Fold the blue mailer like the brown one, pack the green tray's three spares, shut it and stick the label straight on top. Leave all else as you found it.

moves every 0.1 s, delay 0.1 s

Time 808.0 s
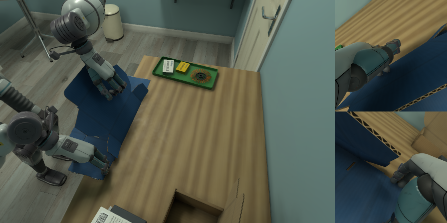C551 R428678330501600500596499474101t521496653i530618654m506618653e309623267 L432644399477597507406476525000t583382598i533399630m506390640e411604515

L514452495502500509500m500503498e518474484
L520452493502500508500e520470482
L525454492502500507500e521459484
L531456491502500505500e520455485
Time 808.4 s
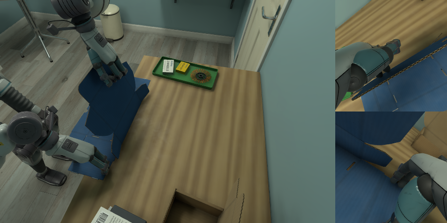C551 R428678330501600500596499474101t521496653i530618654m506618653e309623267 L437623397466594509410465524000t583382598i533399630m506395638e419591509

L536456490501500504500e517451486
L540460489e514459483
L540465490500499501500
L525482493
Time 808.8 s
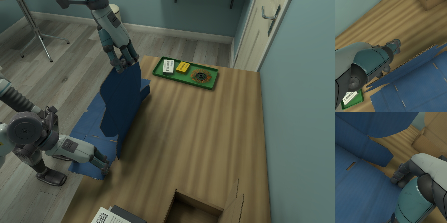C551 R428678330501600500596499474101t521496653i530618654m506618653e309623267 L452604394461592510412460524000t583382598i533399630m506395638e426574502

L510496497500500500500
hold
L501502499
hold
